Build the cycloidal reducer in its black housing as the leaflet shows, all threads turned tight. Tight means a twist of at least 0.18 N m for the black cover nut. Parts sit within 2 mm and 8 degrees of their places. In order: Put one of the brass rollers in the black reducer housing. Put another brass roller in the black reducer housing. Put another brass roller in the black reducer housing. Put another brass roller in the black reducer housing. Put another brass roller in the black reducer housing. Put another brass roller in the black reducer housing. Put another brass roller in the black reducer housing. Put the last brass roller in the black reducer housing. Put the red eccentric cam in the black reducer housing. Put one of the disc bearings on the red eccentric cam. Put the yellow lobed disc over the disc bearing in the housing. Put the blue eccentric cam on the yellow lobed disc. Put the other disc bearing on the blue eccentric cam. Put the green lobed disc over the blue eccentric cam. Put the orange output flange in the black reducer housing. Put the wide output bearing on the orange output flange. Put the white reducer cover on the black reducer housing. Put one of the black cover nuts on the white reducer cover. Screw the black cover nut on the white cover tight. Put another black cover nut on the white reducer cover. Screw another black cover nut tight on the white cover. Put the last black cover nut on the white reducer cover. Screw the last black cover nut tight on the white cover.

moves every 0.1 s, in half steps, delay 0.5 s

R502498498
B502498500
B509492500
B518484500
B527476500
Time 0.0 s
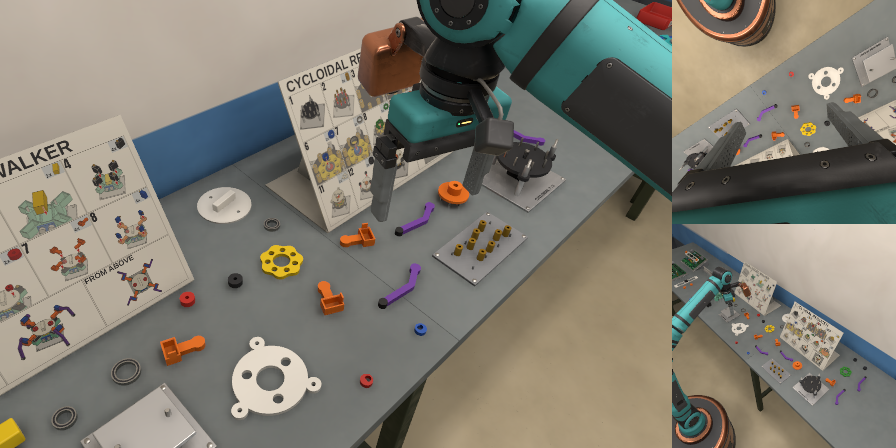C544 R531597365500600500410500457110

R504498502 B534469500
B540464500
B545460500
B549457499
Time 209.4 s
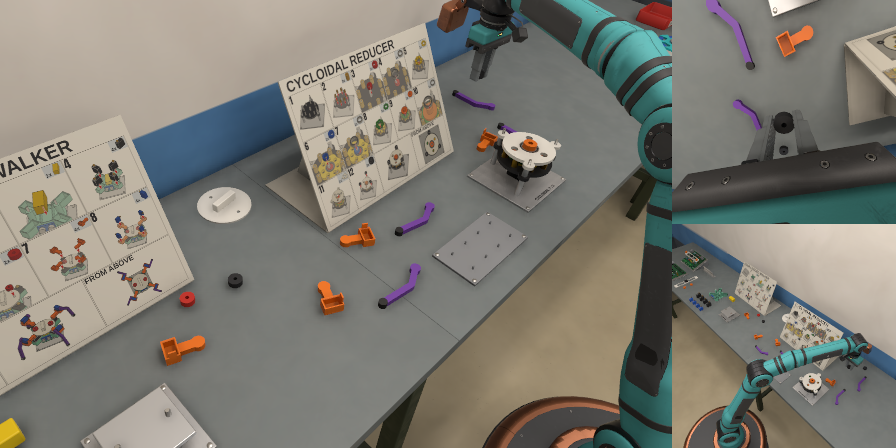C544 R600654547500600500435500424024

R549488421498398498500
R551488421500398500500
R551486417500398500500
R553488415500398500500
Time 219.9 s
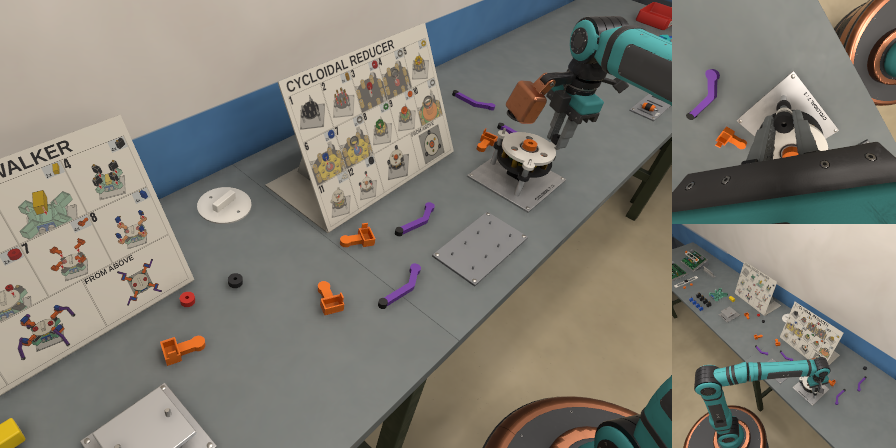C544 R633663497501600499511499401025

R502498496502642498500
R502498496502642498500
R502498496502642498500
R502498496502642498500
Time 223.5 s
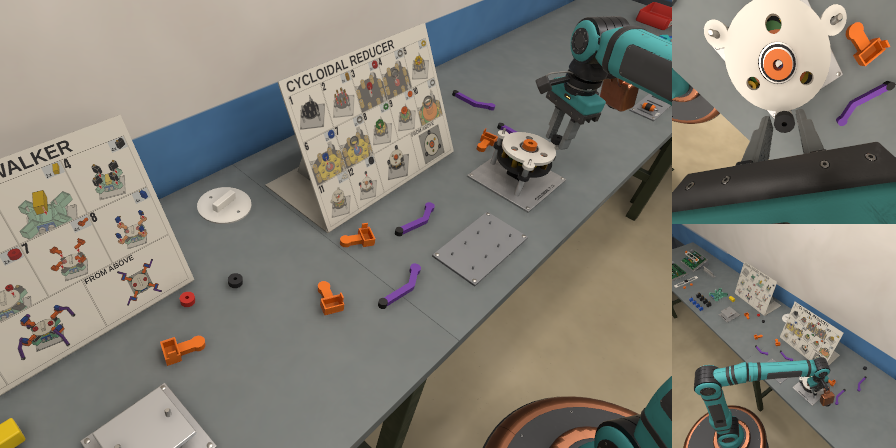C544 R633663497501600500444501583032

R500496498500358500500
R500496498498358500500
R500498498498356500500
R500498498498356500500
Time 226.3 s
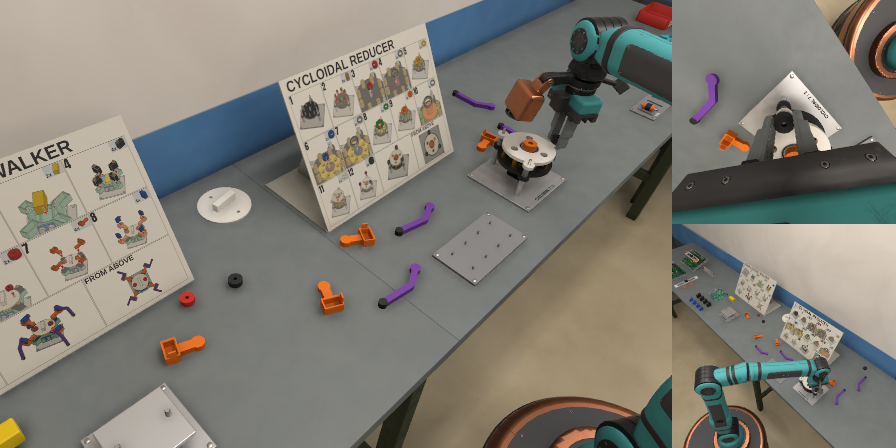C544 R633663497501600499494499400024

R502496498502642498500
R502496498502644498500
R502496498502644498500
R502496498502644498500
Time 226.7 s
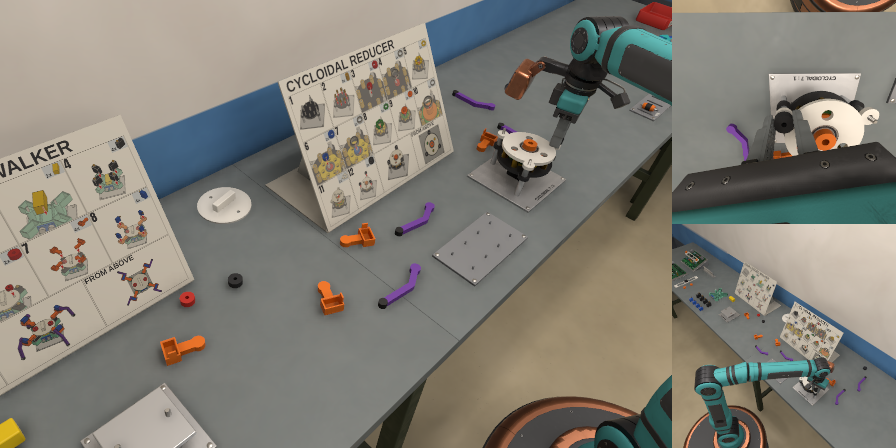C544 R633663497500600499430499428024

R502496498502642496500
R502496498502642496500
R502496498500642498500
R502496498500644498500
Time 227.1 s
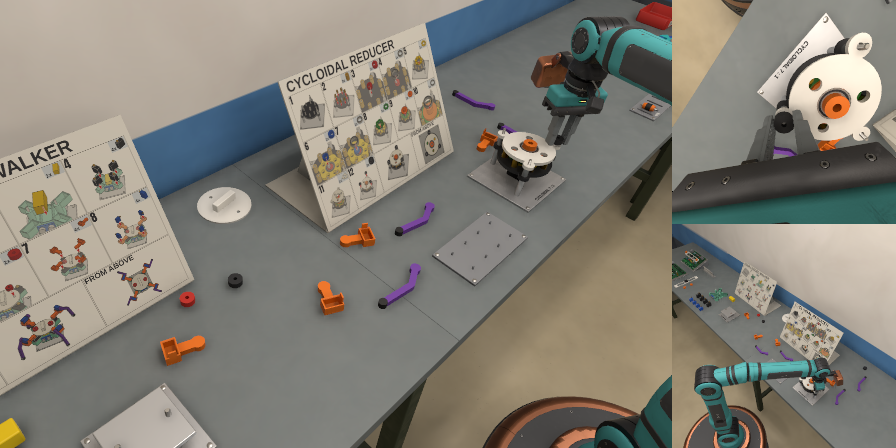C544 R633663497500600499400500501024

R502496498500644498500
R502496498500644498500
R502496496500642498500
R502496496502642498500
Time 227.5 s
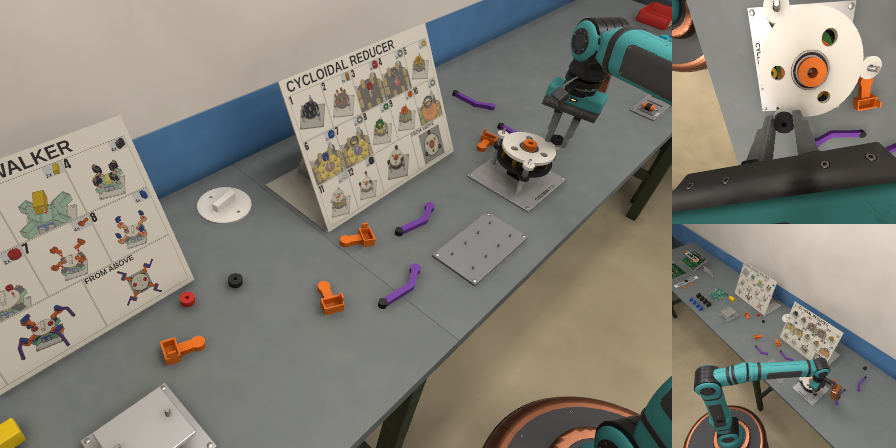C544 R633663497500600500432500573024

R502496496502642498500
R502496496502642500500
R502496496500636500500
R502496496500598500500
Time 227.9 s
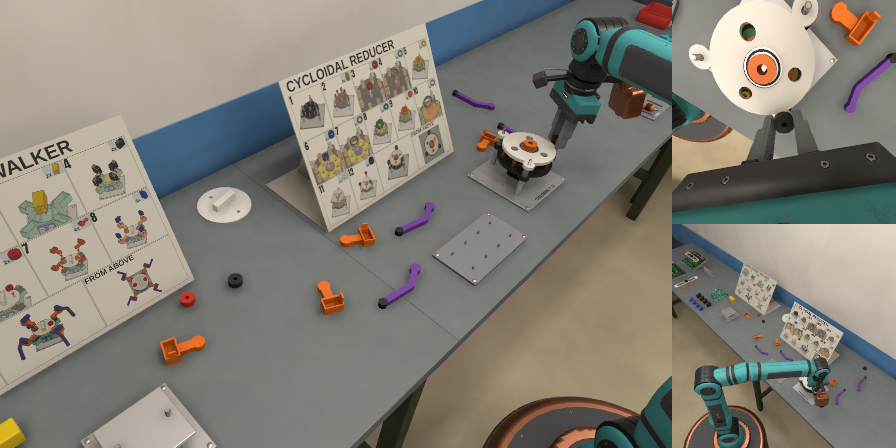C544 R633663497500600500516500599024

R502496496500554500500
R502496496500520500500
hold
hold
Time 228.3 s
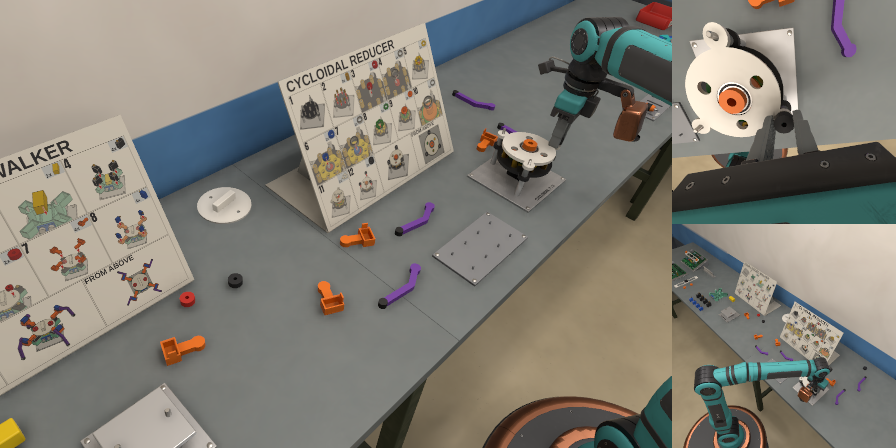C544 R633663497501600500576499565024

hold
R502496496500454500510
R502496496498410500508
R500496498498372500500
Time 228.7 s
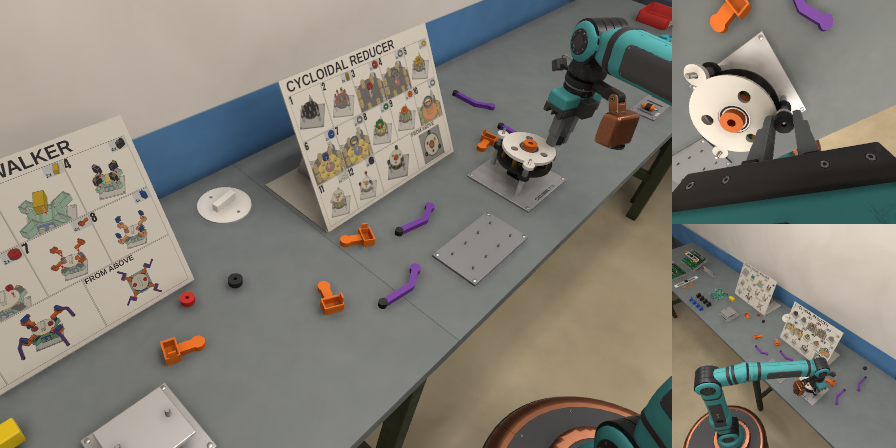C544 R633663497501600500589499545024

R498498500498360500500
R498498500500358500500
R500498498500358500500
R500498496500358500500
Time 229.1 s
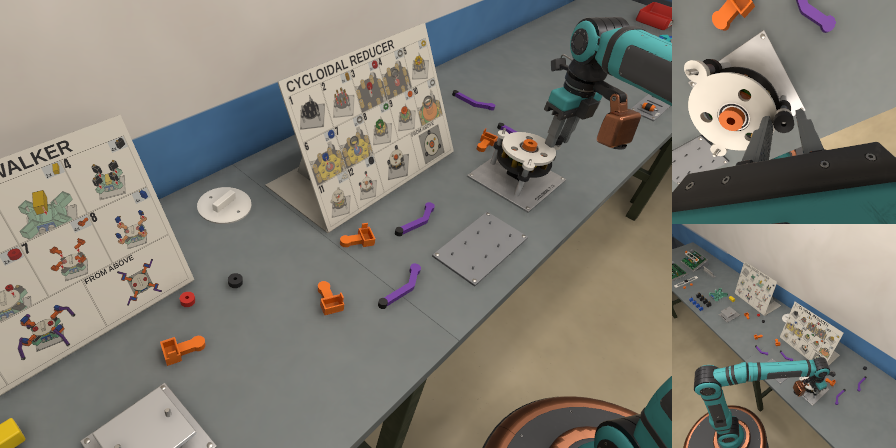C544 R634663497501600500573499568032

R500498498500358500500
R500498498500358500500
R500498498500358500500
R500498498500358500500
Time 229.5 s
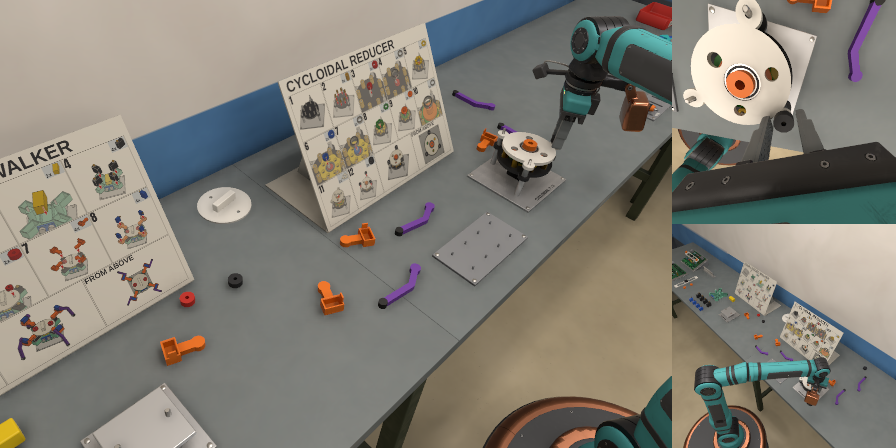C544 R633663497500600500512500599032

R500498498500358500500
R500498498500358500500
R500498498500358500500
R500498498500356500500
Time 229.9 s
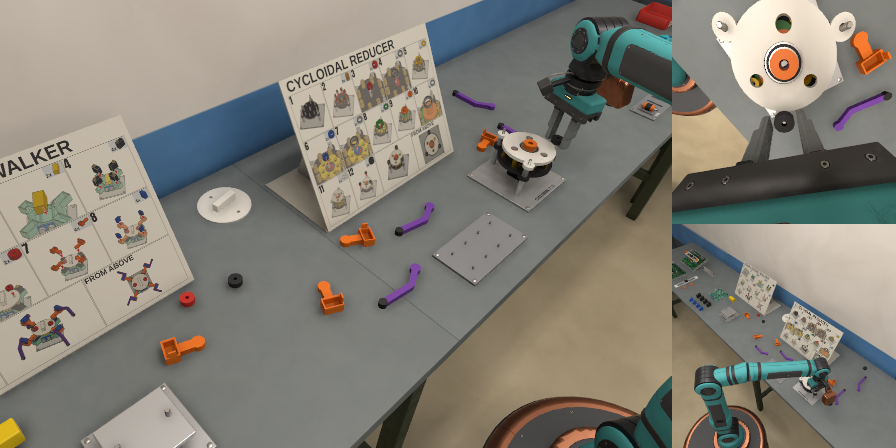C544 R633663497501600500437501577032

R500496498500356500500
R500496498498358500500
R502496498498358500500
R502498498498358500500
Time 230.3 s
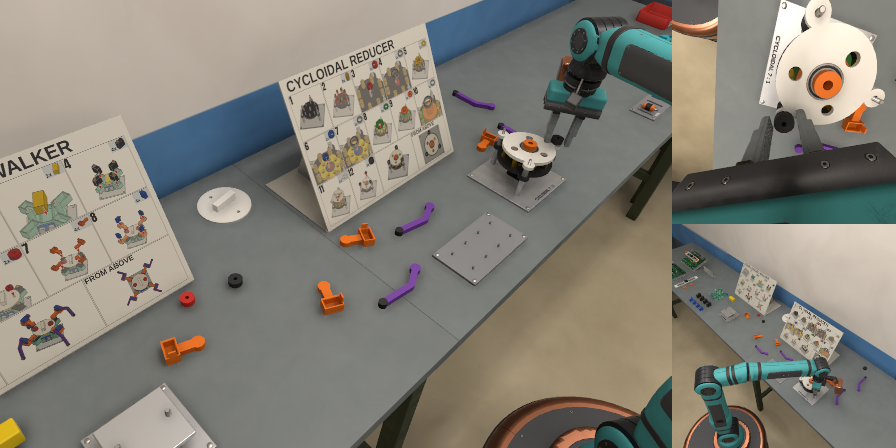C544 R633663497501600500400501508032

R500498498498358502500
R500498496498358502500
R500498498498358500500
R500498498500358500500
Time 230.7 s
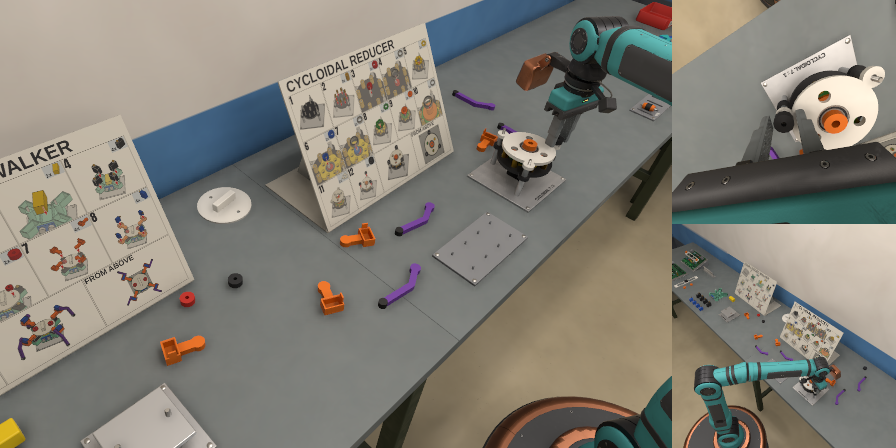C544 R633663497501600500433501426032

R500498498500358500500
R500498498498356500500
R500498498498364500500
R500498498498402500500
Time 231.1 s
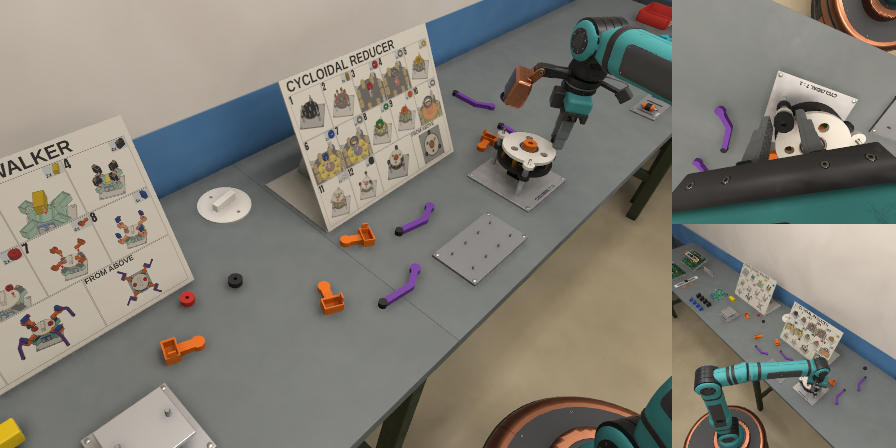C544 R633663497501600500497500400032

hold
R500498498500480500500
hold
hold
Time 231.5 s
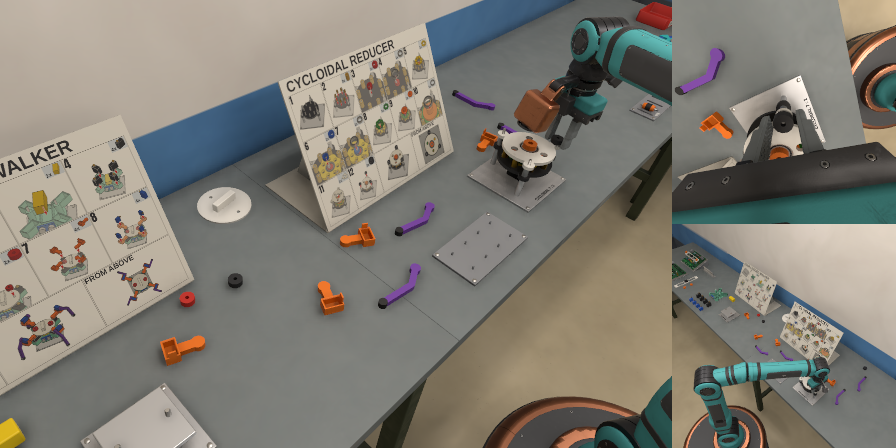C544 R633663497501600500576500435032

hold
R500496498500546500468
R500496498500590500500
R500498498500626500500
